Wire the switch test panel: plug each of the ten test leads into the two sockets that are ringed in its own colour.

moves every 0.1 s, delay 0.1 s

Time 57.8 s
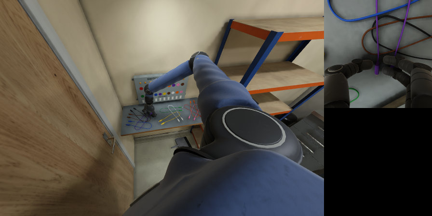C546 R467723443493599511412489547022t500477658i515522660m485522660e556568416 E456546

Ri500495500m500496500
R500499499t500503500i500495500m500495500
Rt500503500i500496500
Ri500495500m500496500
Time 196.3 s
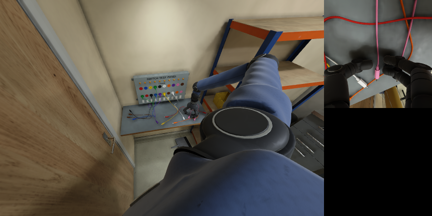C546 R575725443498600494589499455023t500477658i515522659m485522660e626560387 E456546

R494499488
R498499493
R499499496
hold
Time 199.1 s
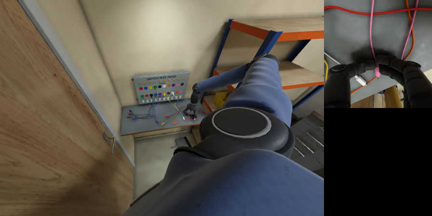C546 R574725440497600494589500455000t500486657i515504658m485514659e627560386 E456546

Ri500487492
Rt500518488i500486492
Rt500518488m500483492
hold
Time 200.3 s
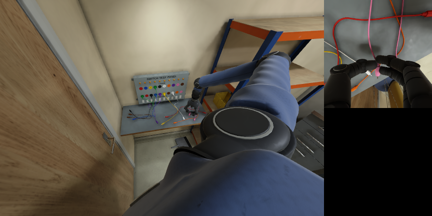C546 R574711441496600495584500445000t500487658i515503660m485513660e633556382 E456546

R500465510500545499500t500514491i500489493m500487494
R500470510500546499500t500517489i500487491m500485492
R499473510499546499500t500519487i500485490m500483491
R497474511499546500500t500520486i500484489m500482490e502500497
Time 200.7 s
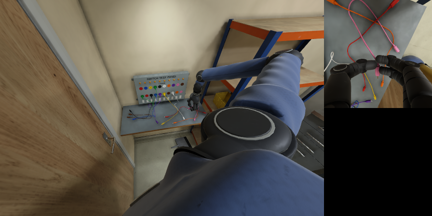C546 R574697446495600499531500405000t500487659i515503660m485513660e638552377 E456546

R495476512500546499500e499502500
R493478514500546499500t500521486e495502504
R490480516500547499500e491502508
R488483517499546499500e488504512
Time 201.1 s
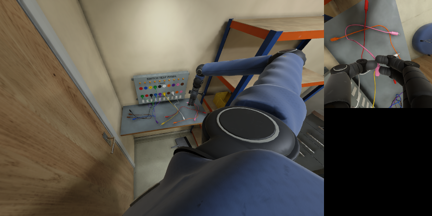C546 R571686454496600502453500412000t500487659i515503660m485513660e638552377 E456546

R485485519499546499500i500484489
R482487522500546499500m500481490
R479490526500545499500
R478494530500540499500
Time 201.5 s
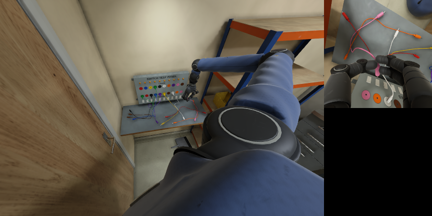C546 R563681464498600504408500462000t500487659i515503660m485513661e631554384 E456546

R480502532500524500500e467506529
R484509531500508500500
R490510526
R495510516
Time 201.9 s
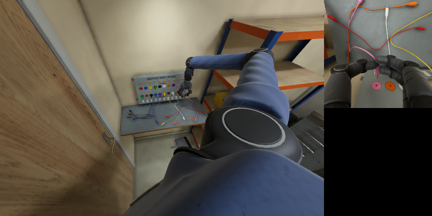C546 R557684476499600503402499483000t500487659i515502660m485513661e621555391 E456546

R500506507
R500501501t500518487i500486491m500483491
R500499499t500515490i500489493m500486493
Rt500512493i500492495m500489495
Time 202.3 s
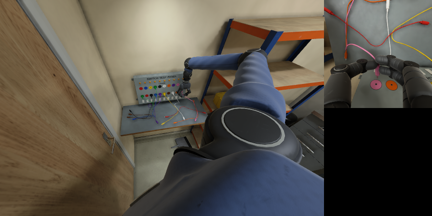C546 R556687479499600503402500482000t500487659i515502660m485513661e616557394 E456546

Rt500511493m500490495
Ri500492495
hold
hold
R500497502501501500500
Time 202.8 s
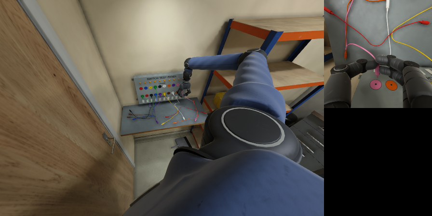C546 R556687480499600504402500482000t500487660i515503660m485513661e616557394 E456546

R500497507502502500500
R499498510501502500500
R498498510501502500500
R498499507
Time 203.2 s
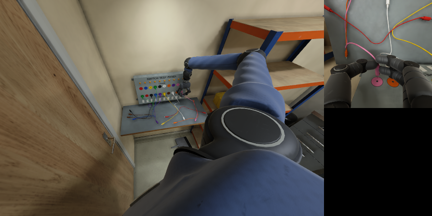C546 R556686483499600505401500484000t500487660i515503660m485513661e615557395 E456546

R499500503
R500500502
R500500502
R500499502
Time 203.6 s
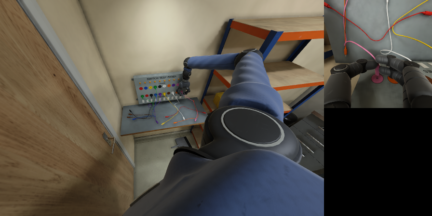C546 R555687486499600506401500485000t500487660i515503660m485513661e613558396 E456546

R499498502
Rt500512492m500489494
R499498500t500514491i500490493m500487493
Rt500516489i500488492m500486492
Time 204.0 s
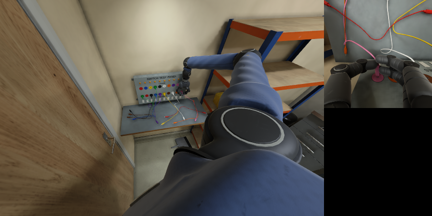C546 R555687487499600506401500485000t500487660i515503661m485513661e612558397 E456546

Rt500518488i500487491m500484491
R499498500t500520485i500484489m500482489
R499498501t500521485m500481489
R499497503
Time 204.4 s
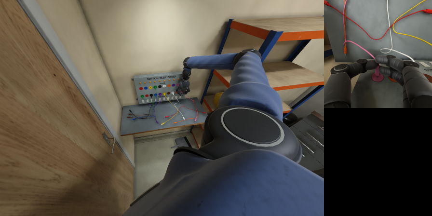C546 R555687487499600506401500485000t500487660i515502660m485513661e612558397 E456546

R499497504
R498498505
R498498506
R498498507
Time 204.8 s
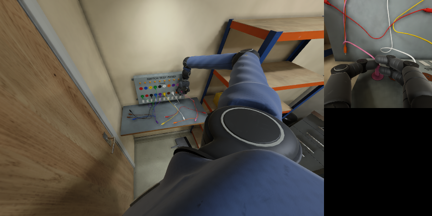C546 R555687489499600506401500485000t500487660i515502660m485513661e610558399 E456546

R499498506
R499497507
R498498509
R498498511
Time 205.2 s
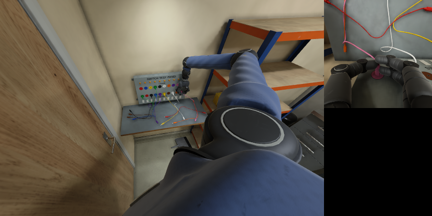C546 R555687490499600505401500485000t500487660i515502660m485513661e609559400 E456546

R498497511
R498496510
hold
hold
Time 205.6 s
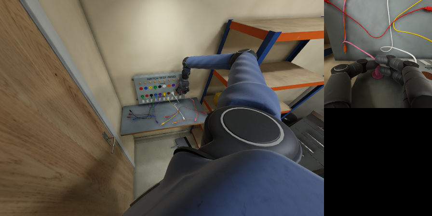C546 R555687491499600505401500485000t500487660i515502660m485513661e608559401 E456546

R498497512
R497498513
R497497513
R497496513500500501500
hold
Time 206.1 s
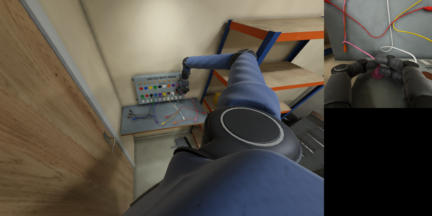C546 R555687492499600506401500485000t500488660i515502660m485513661e608559401 E456546

hold
R498496509
R499497505t500516488i500490492m500485491
R499497503t500503496i500505497m500496496
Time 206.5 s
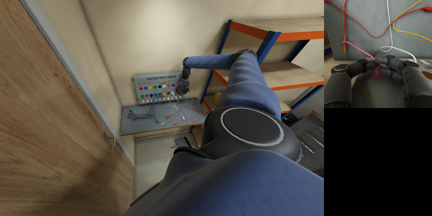C546 R555687491499600506401500485000t500488660i515502660m485513661e609559401 E456546

R500498501t500491500i500517500m500506499
R500497500t500489499i500519500m500509499
R500495498t500488500i500519501m500509500
R501489489t500494500i500509501
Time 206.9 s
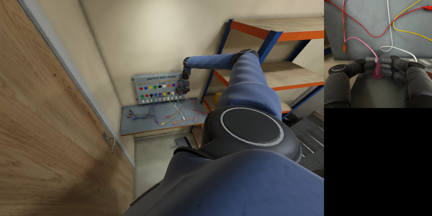C546 R555688490498600506401499485012t500482659i515514659m485517659e610559398 E456546

R505481481t500499500i500503500m500502500
R515478470i500499500
R526481460500501500500
R536490456500505500500
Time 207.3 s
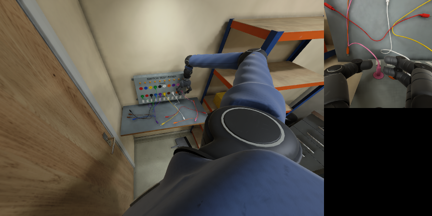C546 R558682482499600506401500485024t500476658i515523660m485523660e619556393 E456546

R542500458499512500500
R542509465499527500500
R539514472499540500500
R535516479499546500500
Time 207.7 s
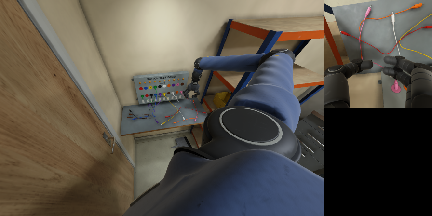C546 R575681466500600506400500507023t500477658i515522660m485523660e635552380 E456546

R532517485499547500500
R529518489500547500500
R529519490500547500500
R528520491500547500500e499506501
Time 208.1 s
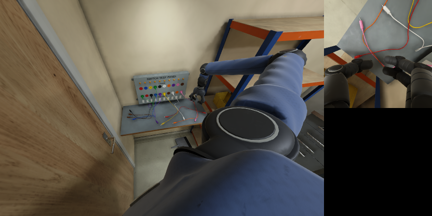C546 R591691459504600504435500576023t500477658i515522660m485523660e640551375 E456546

R529521492500547499500
R529523493500546499500
R529525492500544500500
R527529492500538500500
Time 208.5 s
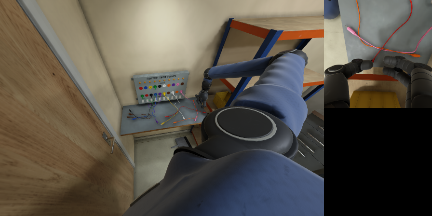C546 R602699456506600500492500600023t500477658i515522660m485523660e640551375 E456546

R522530493500529500500
R513528495500516500500
R504521498
R500511498
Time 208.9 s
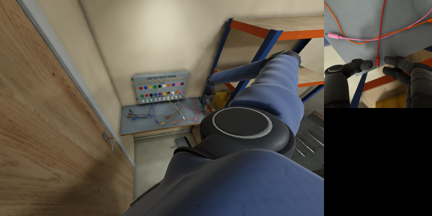C546 R612713454505600497535501594023t500477658i515522660m485523660e637554378 E456546

R500503498
hold
hold
hold
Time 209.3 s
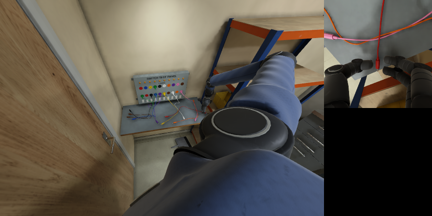C546 R612716454505600497535501593023t500477658i515522660m485523660e636555379 E456546

hold
R499499499
hold
R499498499
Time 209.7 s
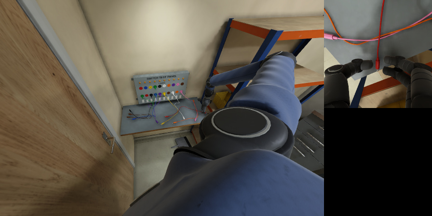C546 R612717454505600497535501594023t500477658i515522660m485523660e636555379 E456546

hold
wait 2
R500508498500499500500
R501517498500498500500
R501517498
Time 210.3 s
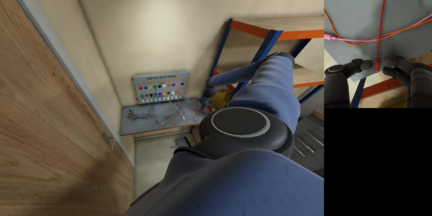C546 R612719454505600497534501594023t500477658i515522660m485523660e635556380 E456546

R500513498t500504500i500496500m500496500
R500507498
Rt500504500i500496501m500496501
Rt500503500i500497501m500496500
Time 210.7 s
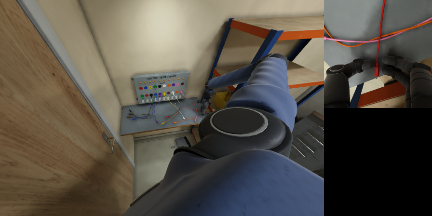C546 R612724454505600498534500594016t500480658i515519659m485519660e632558382 E456546

R500501498t500503500i500497501m500495500
Ri500497501m500495500
Rt500503500i500497501m500495500
Rt500503501i500497502m500499501
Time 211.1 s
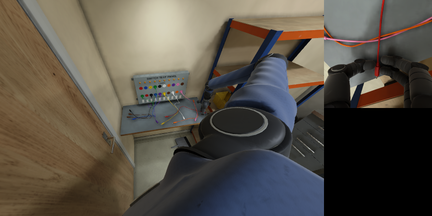C546 R612724455505600498534500594010t500483658i515516658m485515660e632558382 E456546

Rt500498501i500497502m500501501
Ri500497501m500501500
Ri500496501
hold
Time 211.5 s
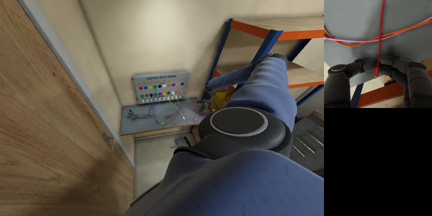C546 R612724455505600498534500594008t500483658i515512659m485515660e632558382 E456546

Ri500497501
Ri500497502
Ri500497502
Ri500497502
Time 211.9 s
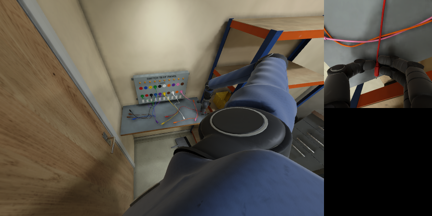C546 R612724455505600498534500594007t500482658i515508659m485515660e632558382 E456546

Ri500497501
Ri500496501
Rt500501500i500499501
Rt500509496i500496498m500493497
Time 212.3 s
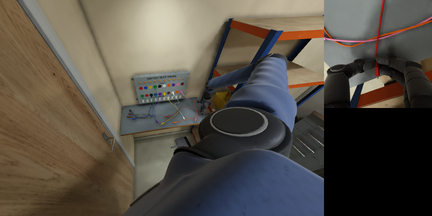C546 R612724455505600498534500594005t500482658i515505659m485515660e632558382 E456546

Rt500516491i500491494m500487493
Rt500520488i500487492m500483491
Ri500487492
Rt500516490i500488493m500484492
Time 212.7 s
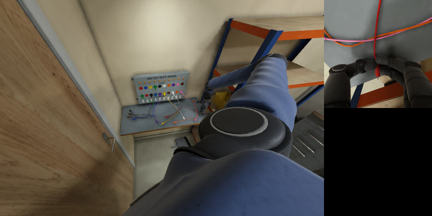C546 R612725454505600498534500594000t500487656i515503657m485514659e632558382 E456546

R499499497t500509495i500497497m500491495
R499498497t500497500i500511501m500501499
Rt500491502i500516502m500507501
R500497498t500489503i500518503m500508501
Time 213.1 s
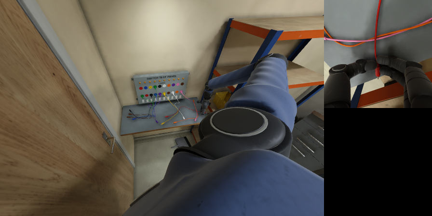C546 R612724454505600498534500594007t500484657i515510658m485516659e632558382 E456546

Rt500490503i500516503m500508501
R500497498t500495501i500513502m500504500
R500497498t500497501m500501500
Rt500500499i500506501m500499500
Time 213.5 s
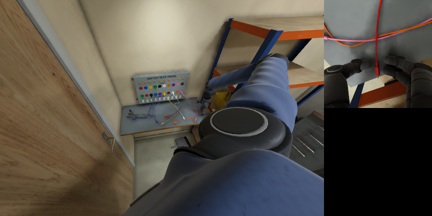C546 R612724454505600498534501594026t500475659i515525660m485523660e632558382 E456546

Rt500501500i500503501
R500498499i500500501
Rt500502500i500499501
Rt500501500i500498501
Ri500497501
Ri500496500
R499500498500496500500i500496500
